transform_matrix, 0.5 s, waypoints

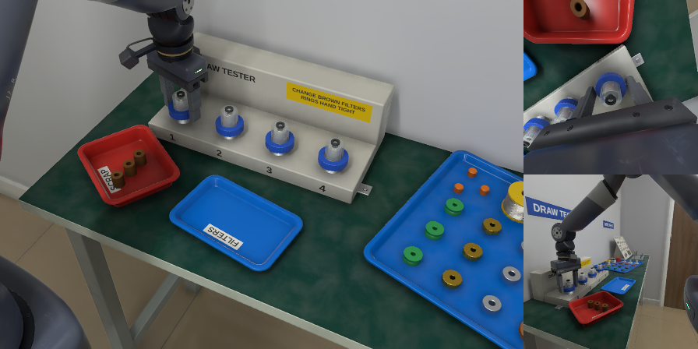R 607 110 60, 0 0 -100, 16 99 0, 59. Base. Camera -19 -460 722, 60 37 -71, 53 -85 0
matrix: -0.987 0.163 0.003 0.607 0.163 0.987 -0.001 0.110 -0.004 0.000 -1.000 0.060; gripper: 0.059
base: 0.000 0.000 0.000

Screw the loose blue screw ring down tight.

matrix: -0.512 -0.859 0.008 0.607 -0.859 0.512 0.004 0.110 -0.008 -0.005 -1.000 0.061
